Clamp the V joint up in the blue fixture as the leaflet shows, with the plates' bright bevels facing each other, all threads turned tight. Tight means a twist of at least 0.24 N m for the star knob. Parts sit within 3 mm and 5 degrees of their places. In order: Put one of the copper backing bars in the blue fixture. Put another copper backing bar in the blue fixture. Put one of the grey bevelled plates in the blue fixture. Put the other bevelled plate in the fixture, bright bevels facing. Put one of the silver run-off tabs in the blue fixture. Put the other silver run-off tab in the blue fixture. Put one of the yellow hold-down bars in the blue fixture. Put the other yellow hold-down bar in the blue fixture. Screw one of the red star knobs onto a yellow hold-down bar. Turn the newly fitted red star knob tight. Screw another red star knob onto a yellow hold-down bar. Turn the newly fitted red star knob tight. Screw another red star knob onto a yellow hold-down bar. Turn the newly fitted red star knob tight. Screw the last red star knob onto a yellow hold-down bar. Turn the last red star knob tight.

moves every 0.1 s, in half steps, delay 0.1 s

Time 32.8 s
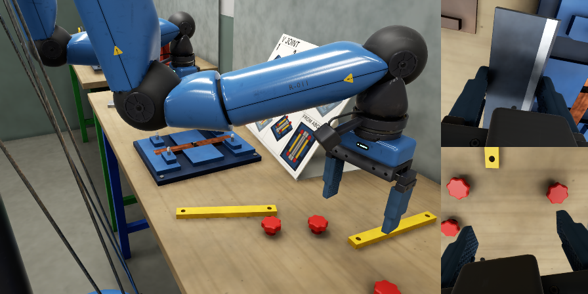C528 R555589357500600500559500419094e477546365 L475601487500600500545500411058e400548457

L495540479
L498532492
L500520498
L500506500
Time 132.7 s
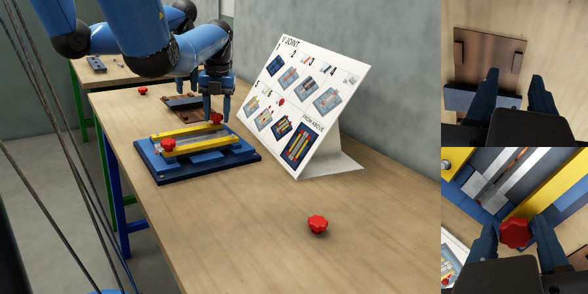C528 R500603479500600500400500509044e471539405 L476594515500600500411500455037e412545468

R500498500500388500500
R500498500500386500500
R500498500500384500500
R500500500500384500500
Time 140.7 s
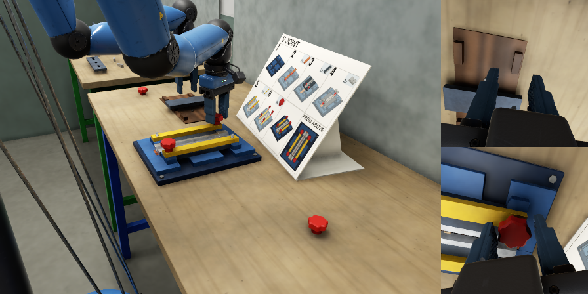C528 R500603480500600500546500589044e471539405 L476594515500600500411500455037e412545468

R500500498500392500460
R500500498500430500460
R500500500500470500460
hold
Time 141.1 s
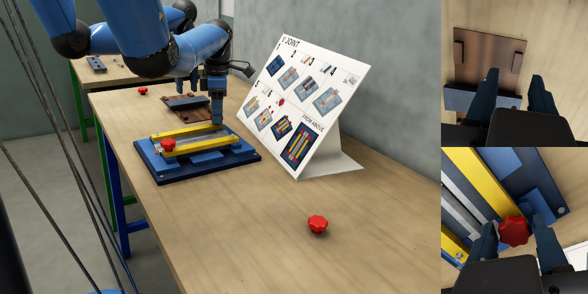C528 R500603479500600500494500600036e471539405 L476594515500600500411500455037e412545468

R500500500500498500490
R500500500500500500490
R500500500500500500490
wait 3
R500500500500550500500
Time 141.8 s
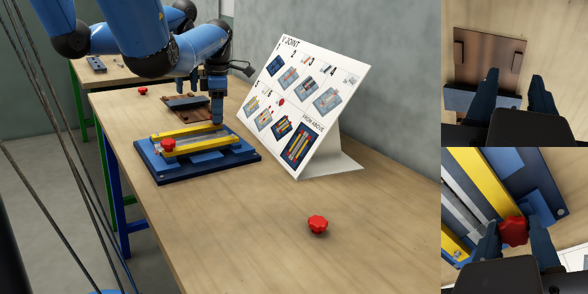C528 R500603479500600500491500600034e471539405 L476594515500600500411500455037e412545468

R500500500500600500500
R500500500500614500500
R500500500500614500500
R500500500500616500500
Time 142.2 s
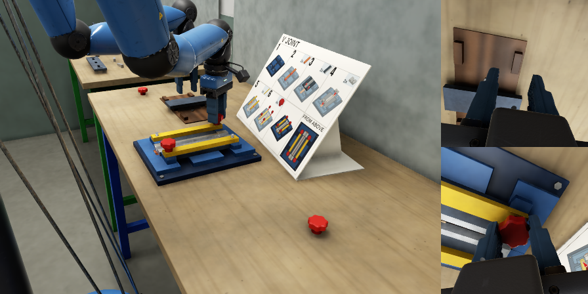C528 R500603479500600500567500574034e471539405 L476594515500600500411500455037e412545468

R500500502500616500500
R500500502500616500500
R500500502500616500500
R500500502500616500500
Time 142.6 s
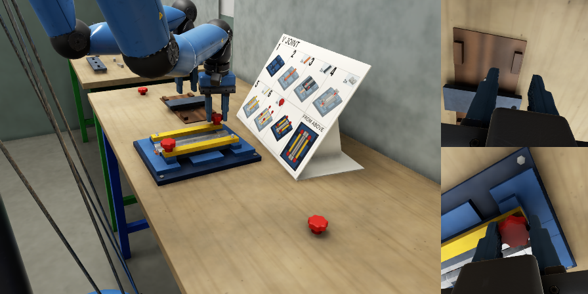C528 R500603479500600500600500495034e471539405 L475594515500600500411500455037e412545468

R500500502500616500500
R500500502500616500500
R502500501500616500500
R502500501500616500500
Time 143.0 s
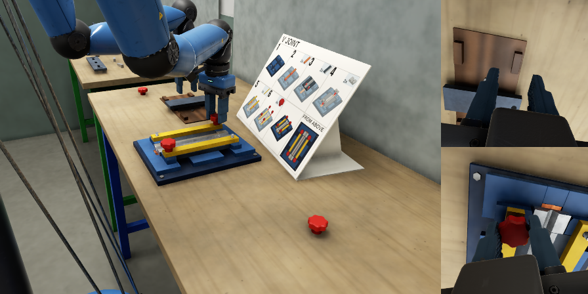C528 R499603479500600500559500419034e471539405 L475594515500600500411500455037e412545468

R502500501500616500500
R502500501500616500500
R502500501500616500500
R502500500500616500500
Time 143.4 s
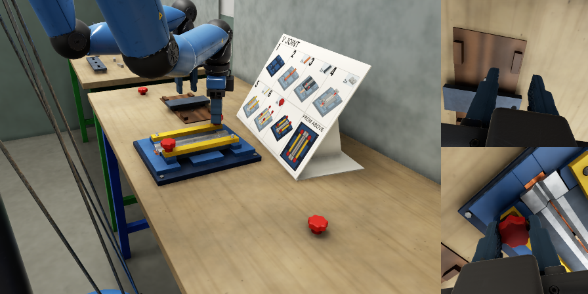C528 R499603479500600500474500403034e471539405 L475594515500600500411500455037e412545468

R502500500500616500500
R502500500500616500500
R502500500500616500500
R502500500500616500500
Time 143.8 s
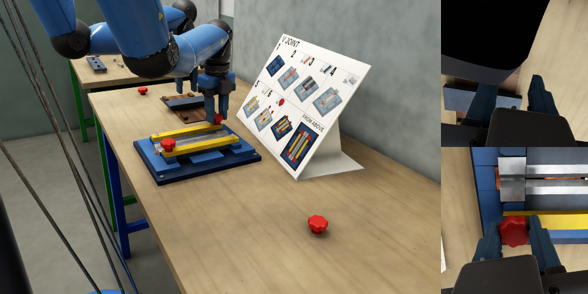C528 R499603480500600500409500460034e471539405 L475594515500600500411500455037e412545468

R502500500500608500510
R502500500500570500500
R500500500500530500500
hold
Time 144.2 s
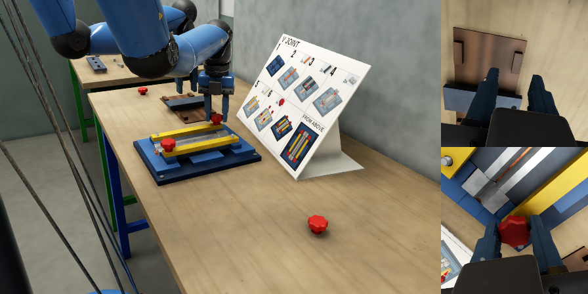C528 R500603480500600500401500513044e471539405 L476594515500600500411500455037e412545468

hold
R500500500500500500500
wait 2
R500498498500454500500
R500498498500408500500
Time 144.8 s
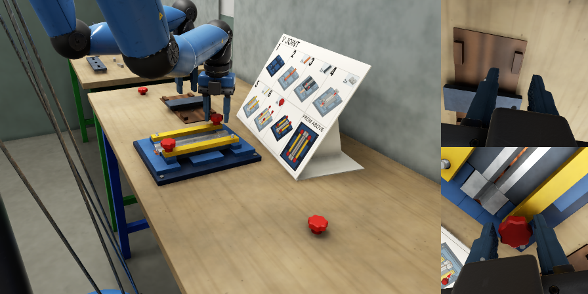C528 R500603480500600500401500514044e471539405 L476594515500600500411500455037e412545468

R500500500500394500500
R500500500500392500500
R500500500500392500500
R500500500500394500500
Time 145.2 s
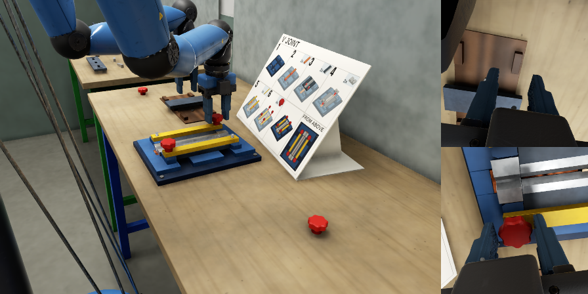C528 R500603479500600500425500434044e471539405 L476594515500600500411500455037e412545468

R500498500500392500500
R500498500500392500500
R500500500500392500500
R500500498500392500500
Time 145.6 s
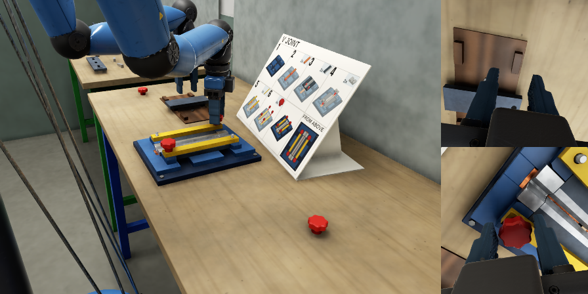C528 R500603480500600500498500400044e471539405 L476594515500600500411500455037e412545468

R500498500500394500500
R500500500500394500500
R500500500500392500500
R498500499500392500500
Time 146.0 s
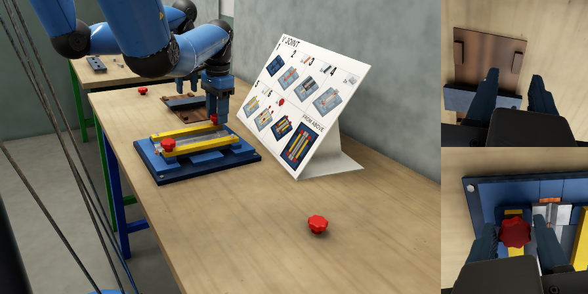C528 R500603480500600500565500424044e471539405 L476594515500600500411500455037e412545468

R498498500500392500500
R500500500500392498500
R500500500500394498500
R500500498500394500500
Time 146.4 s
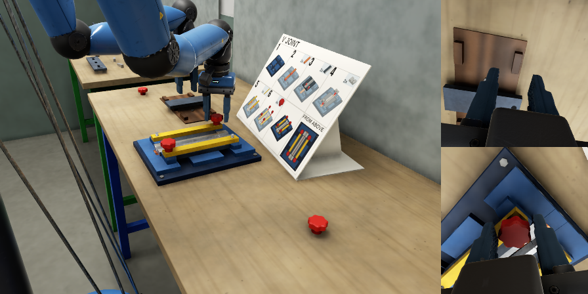C528 R500603480500600500600500507044e471539405 L476594515500600500411500455037e412545468

R500498500500392500500
R500498500500392500500
R500500500500392500500
R500500500500392500500
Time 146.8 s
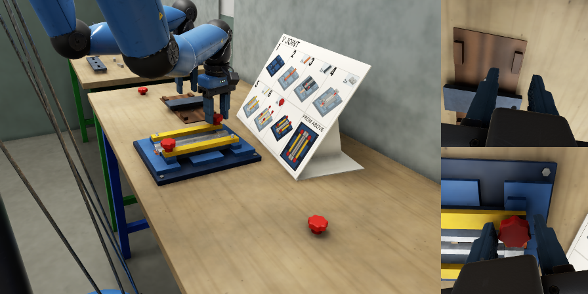C528 R500603480500600500570500571044e471539405 L476594515500600500411500455037e412545468

R500500500500392500500
R500498500500400500460
R500498500500436500460
R500500500500472500460
